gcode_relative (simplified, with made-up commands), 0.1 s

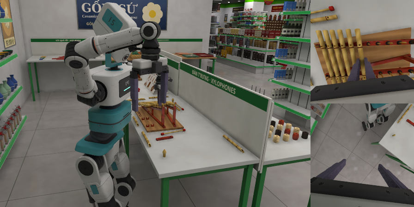R 420 -429 448, 0 0 -100, 50 87 0, 128. L 187 552 111, 0 0 -100, 54 -84 0, 17. Base. Camera 688 -1266 739, -27 91 -31, 96 29 2

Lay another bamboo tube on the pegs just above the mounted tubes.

T2 G91 G1 X0.0 Y0.9 Z-0.5 A0.0 B0.0 C0.0 S31.8
